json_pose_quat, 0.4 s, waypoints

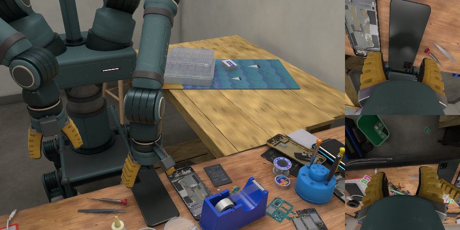R 535 -100 127, 1 0 -100, -7 100 0, 62. L 625 90 54, 0 0 -100, 6 -100 0, 70. Camera 1128 -37 566, -78 29 -55, 35 94 0
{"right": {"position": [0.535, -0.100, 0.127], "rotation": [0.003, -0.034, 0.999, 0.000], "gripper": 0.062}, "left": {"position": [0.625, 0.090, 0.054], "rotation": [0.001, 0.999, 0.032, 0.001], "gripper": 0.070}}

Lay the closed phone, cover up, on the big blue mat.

{"right": {"rotation": [0.003, -0.033, 0.999, 0.000], "gripper": 0.061}, "left": {"position": [0.649, 0.091, 0.013], "gripper": 0.069}}
